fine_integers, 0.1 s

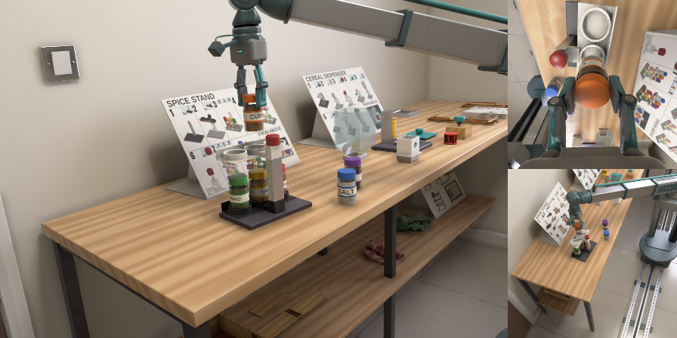R 714 -584 270, 0 0 -100, 1 -100 0, 44. Base. Camera 1442 120 391, -69 -67 -27, -68 73 -7
71438,-58430,27040,-31389,-110,59,4371,0,0,0

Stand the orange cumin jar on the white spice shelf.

71409,-58428,26824,-31405,-112,38,3397,23,0,0
